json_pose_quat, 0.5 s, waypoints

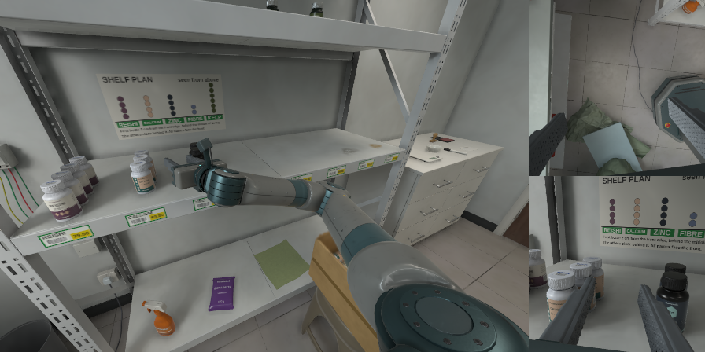R 709 -210 873, 100 7 -7, 6 -99 -13, 55. L 503 551 1105, 0 0 -100, 0 -100 0, 128. Base. Head -40 28. Camera 125 -58 1108, 68 -57 -46, -64 -77 0
{"right": {"position": [0.709, -0.210, 0.873], "rotation": [0.068, -0.730, 0.025, -0.679], "gripper": 0.055}, "left": {"position": [0.503, 0.551, 1.105], "rotation": [0.001, 1.000, 0.000, -0.001], "gripper": 0.128}, "base": [0.000, 0.000, 0.000], "head": [-0.700, 0.480]}

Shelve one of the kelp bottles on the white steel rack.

{"right": {"position": [0.625, -0.386, 0.838], "rotation": [0.088, -0.849, 0.204, -0.480], "gripper": 0.063}, "left": {"position": [0.503, 0.550, 1.105], "rotation": [0.000, 1.000, 0.000, 0.000]}}
